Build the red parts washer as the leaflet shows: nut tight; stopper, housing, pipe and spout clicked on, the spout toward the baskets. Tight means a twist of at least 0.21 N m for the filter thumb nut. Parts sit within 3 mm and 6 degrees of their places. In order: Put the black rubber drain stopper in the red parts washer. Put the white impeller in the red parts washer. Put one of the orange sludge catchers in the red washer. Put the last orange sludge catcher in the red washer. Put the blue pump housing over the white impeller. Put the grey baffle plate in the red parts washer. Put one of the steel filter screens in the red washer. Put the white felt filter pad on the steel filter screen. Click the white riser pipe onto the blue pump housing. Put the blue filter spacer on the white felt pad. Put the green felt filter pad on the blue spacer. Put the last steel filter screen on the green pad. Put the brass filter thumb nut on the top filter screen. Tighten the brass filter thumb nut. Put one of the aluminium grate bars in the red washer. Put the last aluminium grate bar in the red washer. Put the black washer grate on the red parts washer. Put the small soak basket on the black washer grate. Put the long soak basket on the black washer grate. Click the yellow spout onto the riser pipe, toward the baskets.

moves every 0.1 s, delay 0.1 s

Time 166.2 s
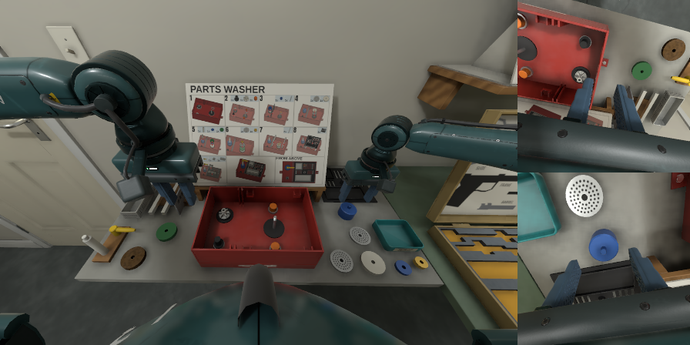C542 R570601330500600500400500501064e620532277 L458569306500600507400500502029e386514282 E500542

L448495506497500500500e474515465
L450501506497500501500e478515468
L462511505497500501500e485514477
L476518504
L489515503
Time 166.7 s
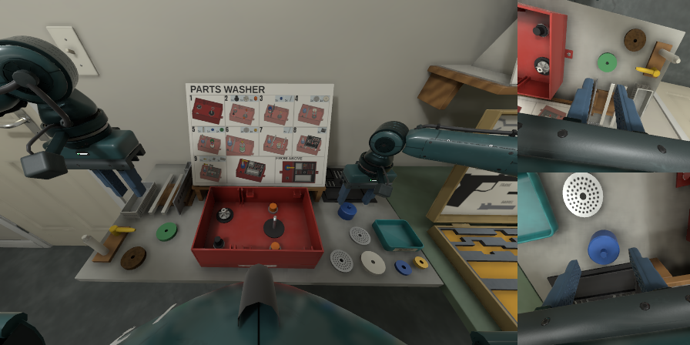C542 R570603330500600500400500501064e620533277 L434568308501600501400501503029e372522265 E500542

L496506501
hold
hold
R500509501
R500517501499500500500e497504505
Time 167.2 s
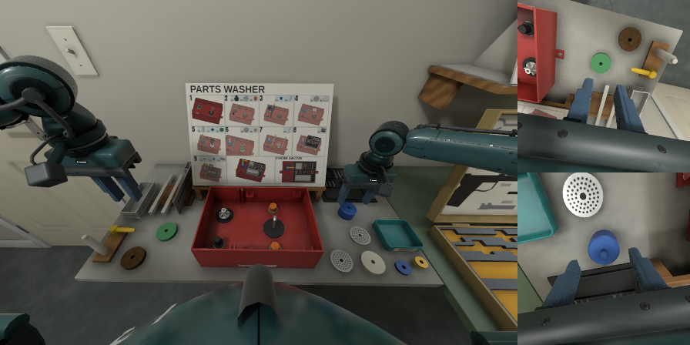C542 R570603330500600500400500501064e620533277 L431571309500600501400500503029e371524264 E500542

R500523500e496504506
R500522500
R500519499
R500513499
R500507500
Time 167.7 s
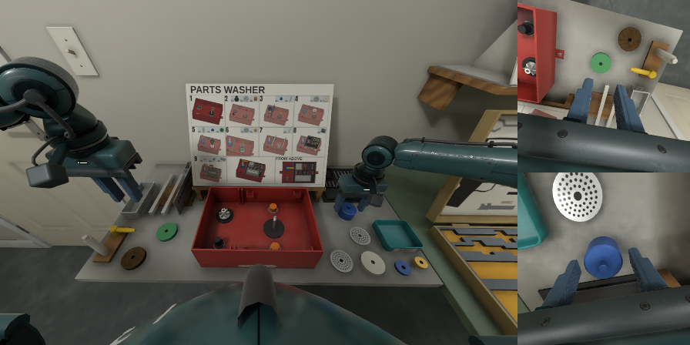C542 R570613330500600499400500501064e618536279 L431572309500600501400500503029e371525264 E500542

hold
hold
hold
R500500500500499500460
R500500500500499500460
R500500500500500500460
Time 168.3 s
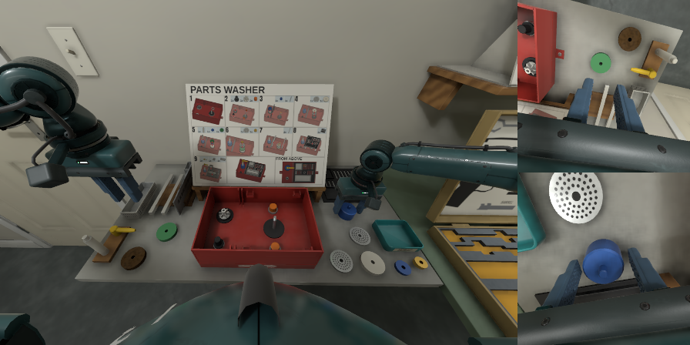C542 R570615331500600499400500501058e618536279 L431572309500600501400500503029e371525264 E500542

R500500500500500500460
R500500500500500500490
R500500500500500500490
R500494500500500500490
R499484500
R495471500500499500500
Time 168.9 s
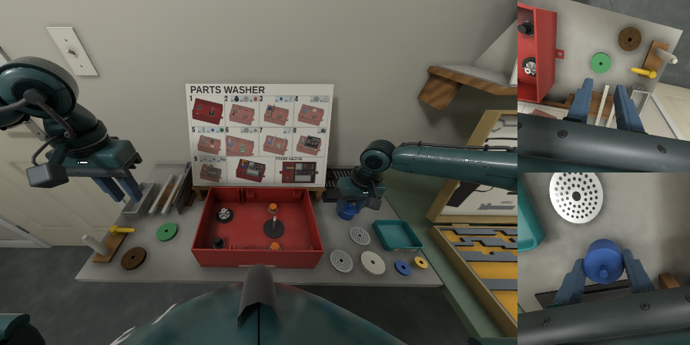C542 R570614330500600499400500501047e618536279 L431572309500600501400500503029e371525264 E500542

R488460499500496500500
R478456499500493500500
R468457498500490500500e487480513
R461461498500488500500e481479518
R455465497500487500500e477481521
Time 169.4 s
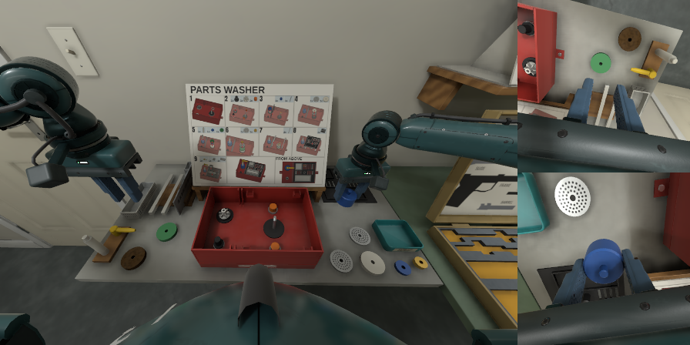C542 R562595330500600500400500492047e616529281 L431572309500600501400500503029e371525264 E500542

R452471496499486500500e474484523
R450475496499485501500e470485524
R448479496500484501500
R446482496500483501500
R445486496500483500500
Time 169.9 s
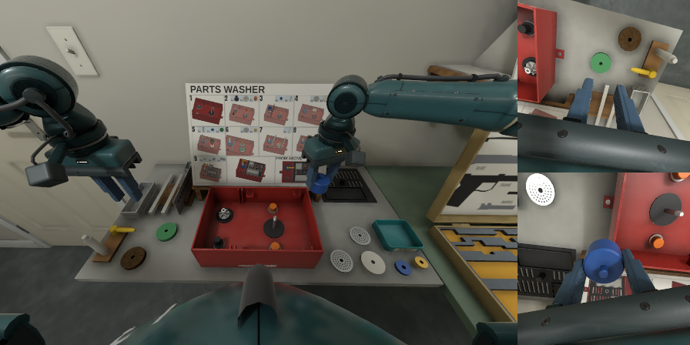C542 R537580329500600499406500466047e602520293 L431571309500600501400500503029e371524264 E500542

R444489496500483500500e455491522
R444493496500483501500e454493519
R444495496500483501500e453495516
R444501495500483501500
R444505495501483501500
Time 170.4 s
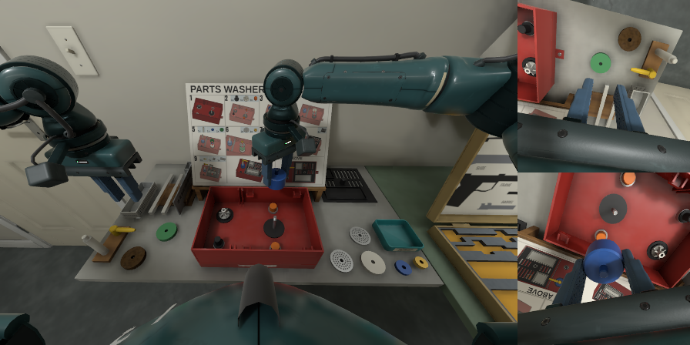C542 R508574327500600499421499439047e579516304 L431571309500600501400500503029e371524264 E500542

R445512496501483501500
R448518496500484501500
R455528496500486500500
R464537497500489500500e465518502
R476539498501493501500
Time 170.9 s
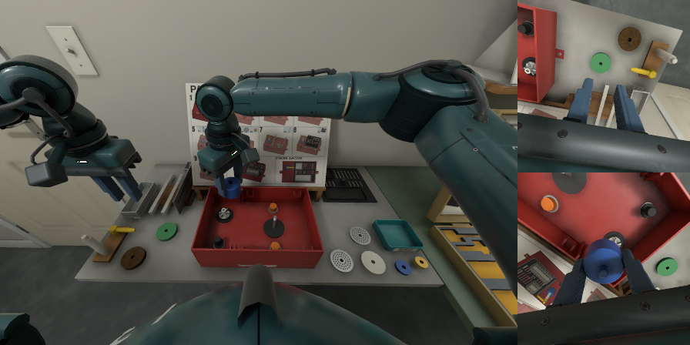C542 R481582325500600499442499419047e553522309 L431571309500600501400500503029e371524264 E500542

R488535499501496501500
R496526500
R499516500
R500507500
R501503500
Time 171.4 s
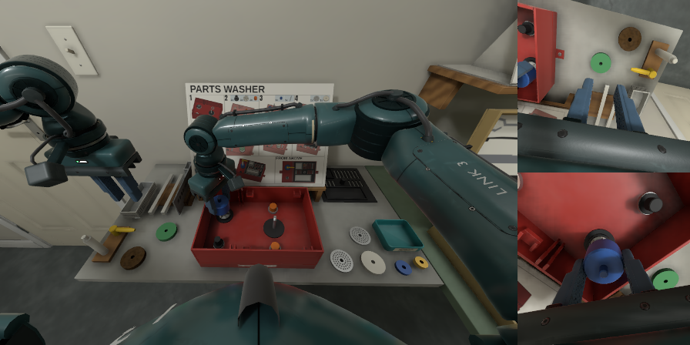C542 R474597325500600500448499415047e546530310 L431571309500600501400500503029e371524264 E500542

hold
hold
hold
R502502502
R504504504
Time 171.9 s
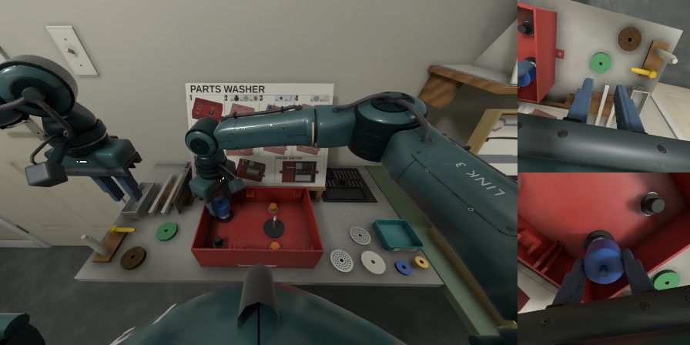C542 R474598325500600500448499415047e546531310 L431571309500600501400500503029e371524264 E500542

R503509503
R501513501
R500514500
R500511500
R500507500
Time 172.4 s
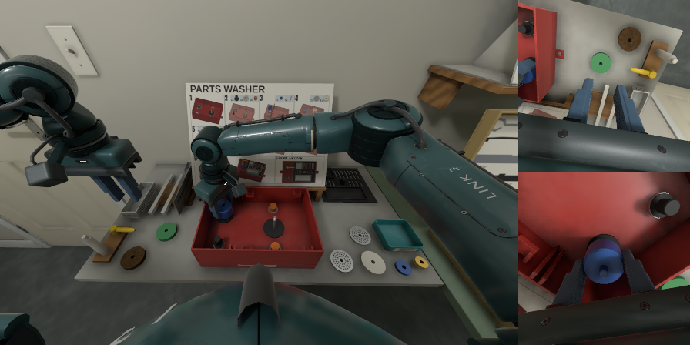C542 R475603326500600500448499415047e547534310 L431571309500600501400500503029e371524264 E500542

R500506500
R500506500
R500507500
R500510500
R500514500
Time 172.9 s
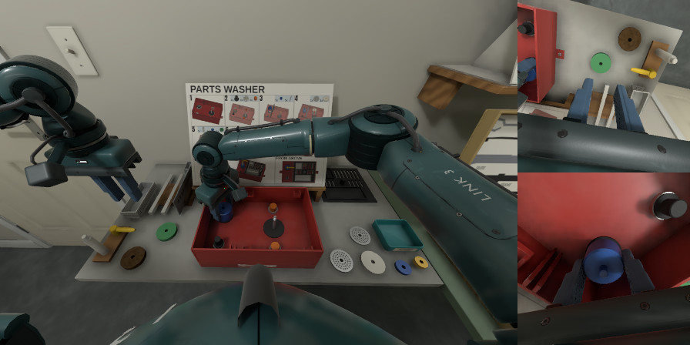C542 R475606326500600500448500415047e546535310 L431571309500600501400500503029e371524264 E500542

R500514500
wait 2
R501512500
R501511500
R500509500
R500505500500500500500e498498500
R500502500
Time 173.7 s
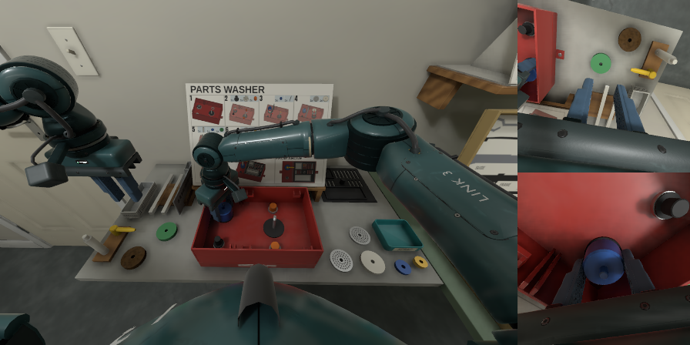C542 R475606326499600500448500415047e546536311 L431571309500600501400500503029e371525264 E500542

R500499500
R500498500
hold
hold
R500498500500500500512 L500500500500500500491
hold
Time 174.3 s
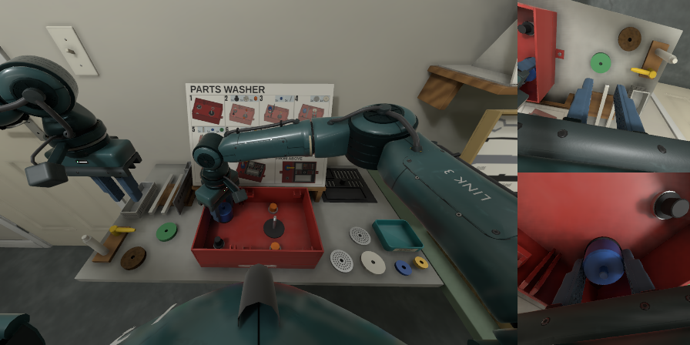C542 R475607326499600500447500415047e546535310 L431571309500600501400500503028e371524264 E500542

hold
hold
R500493500 L502494503
R500480500 L504482507
R506466499500502500500 L507482519
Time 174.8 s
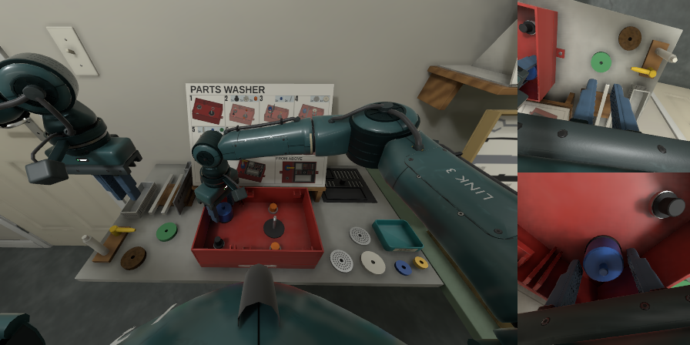C542 R475604326499600500447500415059e546534310 L431570310500600500400500503020e371524264 E500542

R516459497500505500500 L509497536
R526458495499509500500e528473498 L510513547
R535463493499512499500e536474496 L508522551
R542468492500514499500e541478494 L505527548
R546472491500515499500e546481491 L503531546
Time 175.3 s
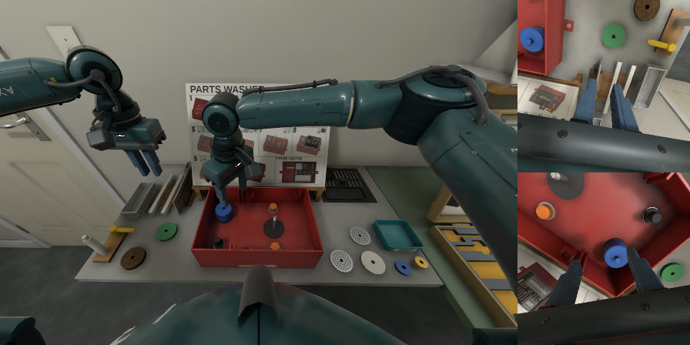C542 R487584323499600501436500423059e557523309 L435572330500600500400500503020e379521277 E500542

R548476490499515500500e548483488 L502534538
R550479490499516500500 L501535525
R551481490500517499500 L500526512
R551482489500517499500 L500513504
R552483489499517499500 L500504501
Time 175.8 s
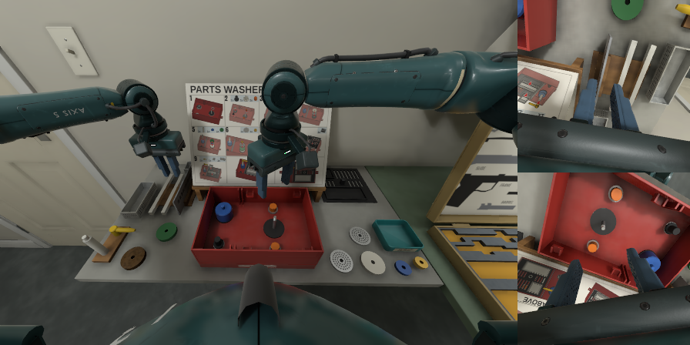C542 R512572317500600501417500444059e582515302 L436587344500600500400500503020e387526288 E500542

R552486489499517499500e546496472
R552488489499517499500e545497468
R553489489500517499500e544501465
R554491490500517499500e542505463
R554494490499518499500e539508461
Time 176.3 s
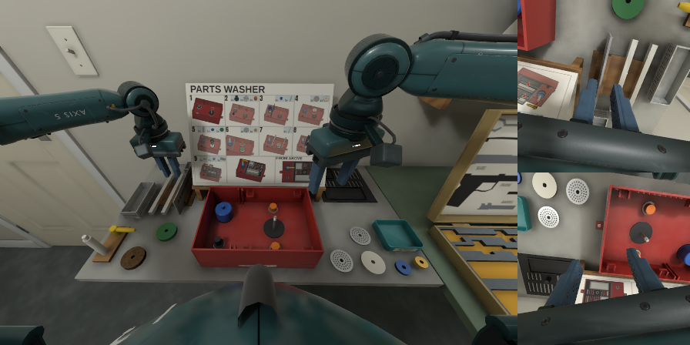C542 R538565311500600501404500471059e606513287 L436588344500600500400500503020e386526288 E500542

R554497489499518499500
R554501489500518499500 L500500500
R546509490500515499500
R533518493500510499500
R518518497499506499500
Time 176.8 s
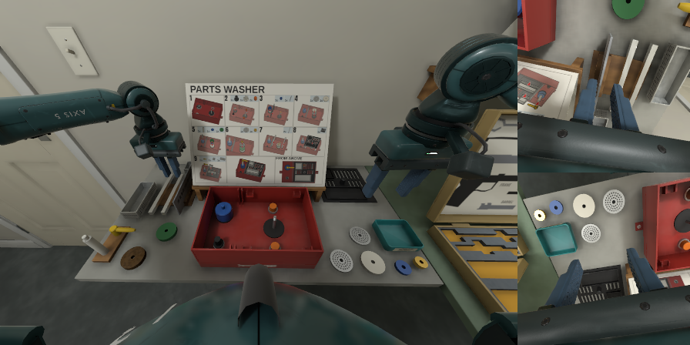C542 R564566305500600501400500500059e624521266 L436587344500600501400500503020e386526288 E500542

R507510499
hold
hold
hold
L500506501507499500500
L500513502513499500500
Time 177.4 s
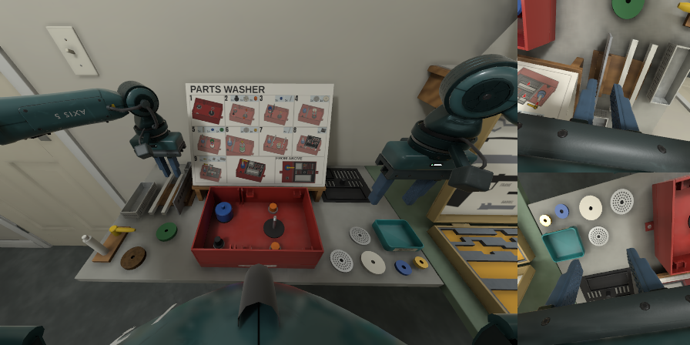C542 R567570305501600500400501504059e626524262 L436588344500600501400500503020e386526288 E500542

L500521501512500499500
L500525501508500499500e494506494
L500529501505500500500e498508499
L500528501e500510502
L500525500e501510503
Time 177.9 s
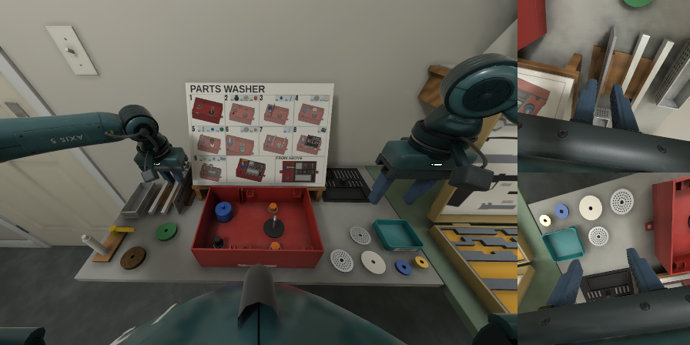C542 R567570305501600500400501504059e626524262 L436598344500599517400500502020e383530284 E500542

L500518500e501506502
L500509500
hold
L500500500
hold
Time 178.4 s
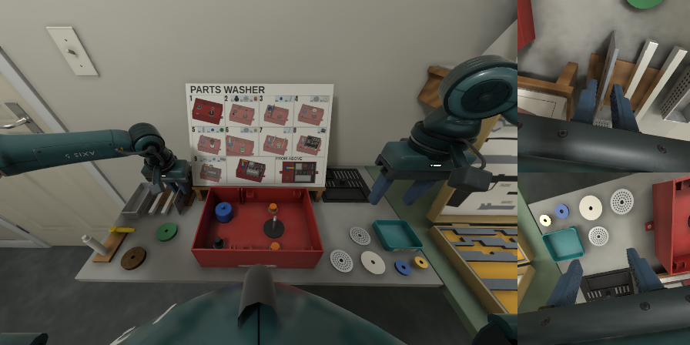C542 R567570305501600500400501504059e626524262 L436606344500598518400500503020e383533285 E500542

L500500500500499500480
hold
hold
hold
hold
hold
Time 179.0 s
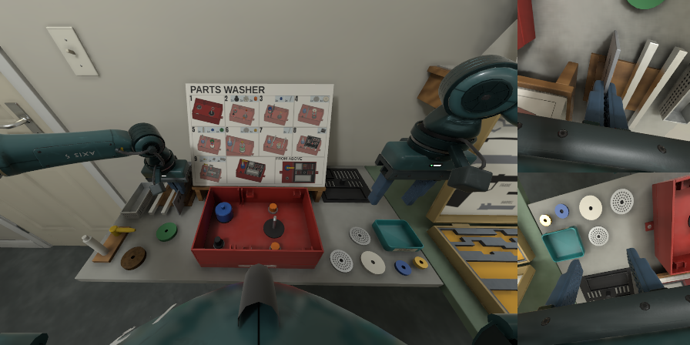C542 R567570305501600500400501504059e626524262 L436606344500598518400500502003e383533285 E500542

L500499500
L500493500
L500484500
L500472498
L500462495
L500455487
L500453477499501500500
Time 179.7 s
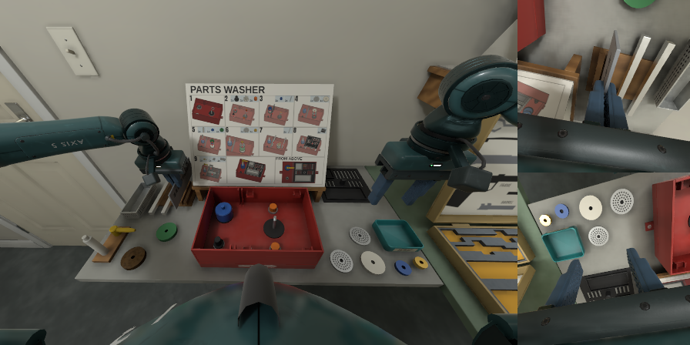C542 R567570305501600500400501504059e626524262 L436596344500598518400500502003e382530283 E500542

L501457467
L504461460e489486479
L510468456e491487481
L516473455e495488487
L527481458
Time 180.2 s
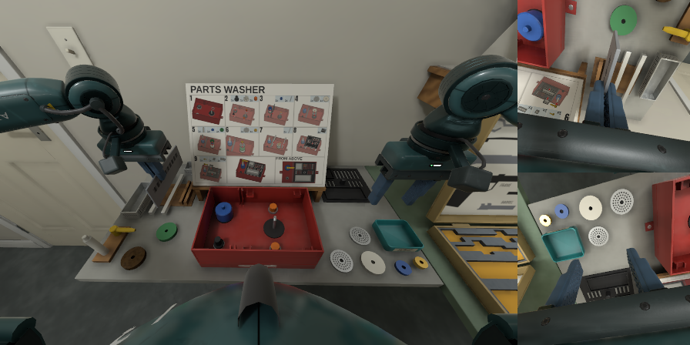C542 R567570305501600500400501504059e627524262 L438574327500598518400500502003e377522274 E500542

L538487464
L547494473
L552499481e533479533
L555504488e540479536
L555508492
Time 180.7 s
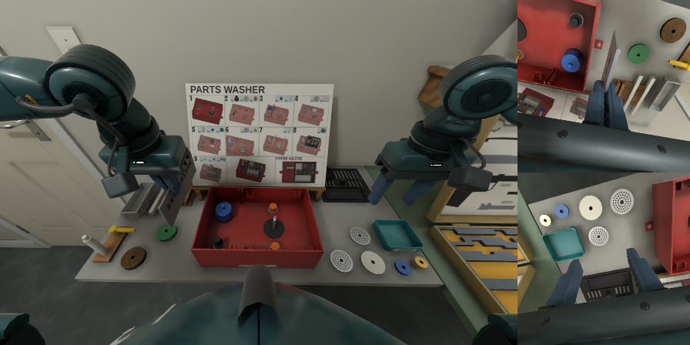C542 R567570305501600500400501504059e626524262 L458568310500598518400500502003e385514282 E500542

L554512495
L549517498
L535521499
L520522500
L509517500
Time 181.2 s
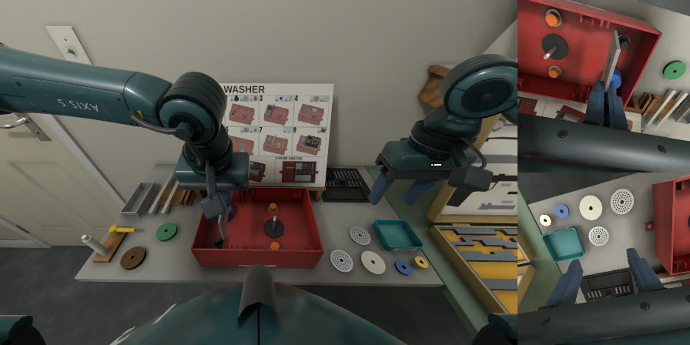C542 R567570305501600500400501504059e626524262 L482575307500599517400500502003e408510298 E500542

R500500500 L503511501500500500500
L500505501
hold
hold
hold
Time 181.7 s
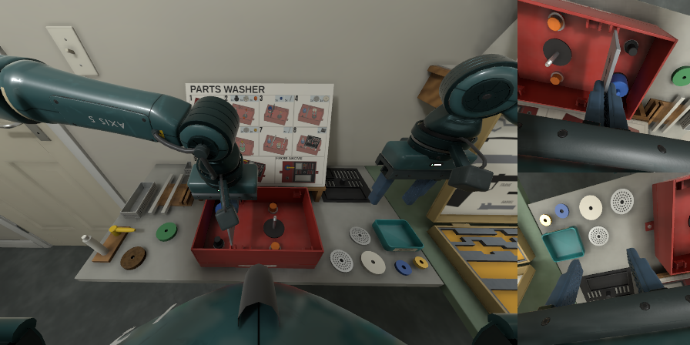C542 R567570305501600500400501504059e626524262 L484580308501599517400500502003e410512300 E500542

L501501500
L501503499
L501505499e502498500
L500505499
L500505500
L500505500
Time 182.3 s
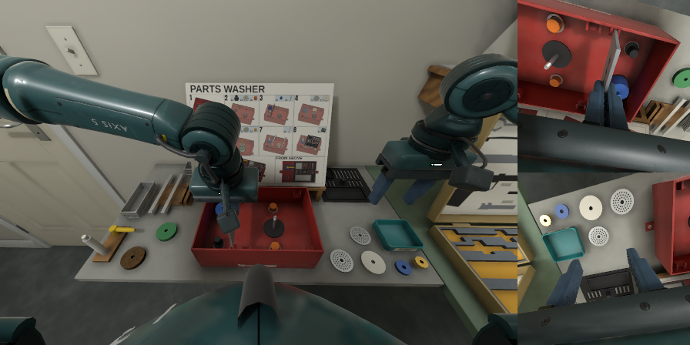C542 R567570305501600500400501504059e626524262 L485582307500599517400500502003e411512300 E500542

L500505500
L500504500
hold
hold
hold
L500507500
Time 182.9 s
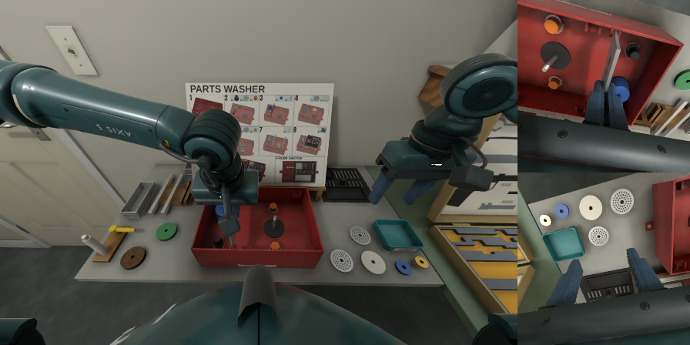C542 R567570305501600500400501504059e626524262 L485584307501599517400500502003e411513301 E500542

L500515500
L500522500
L500524501
L500524500
L500522500
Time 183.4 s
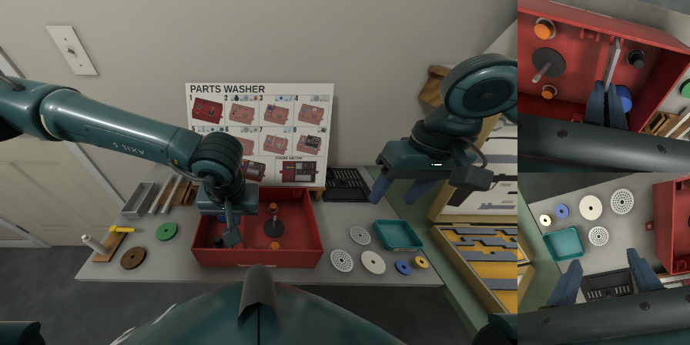C542 R567570305501600500400501504059e626524262 L485593308501599517400500502003e412517303 E500542

L500518500
L500513500
L500507500
hold
L500502500
